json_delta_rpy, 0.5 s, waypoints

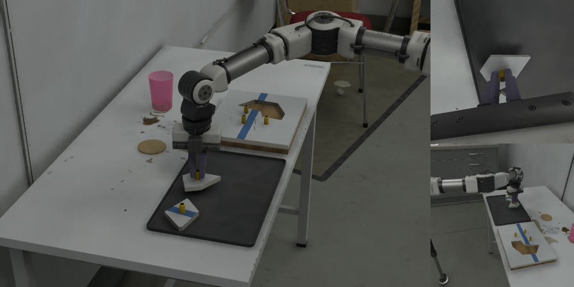R 738 382 803, 0 0 -100, -87 -50 0, 11. Base. Camera -168 1554 1701, 52 -71 -48, -81 -59 0

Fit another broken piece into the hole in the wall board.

{"arm": {"position": {"x": 9.0, "y": -88.3, "z": 45.5}, "rotation": {"roll": -0.2, "pitch": 0.1, "yaw": 14.3}, "grip": 0.00}, "base": {"forward": -0.1, "left": -0.1, "turn_left": 0.0}}
